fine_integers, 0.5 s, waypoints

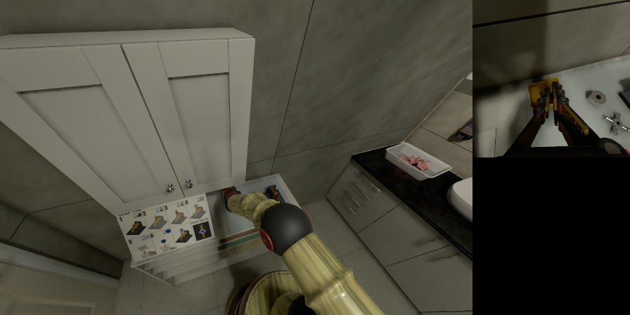R 629 206 92, 71 3 -71, 4 -100 0, 4. Camera 59 193 962, 71 -1 -70, -2 -100 0
62916,20634,9224,-28849,-501,-11990,386

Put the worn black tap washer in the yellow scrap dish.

63919,21118,8945,-28687,-772,-12171,0
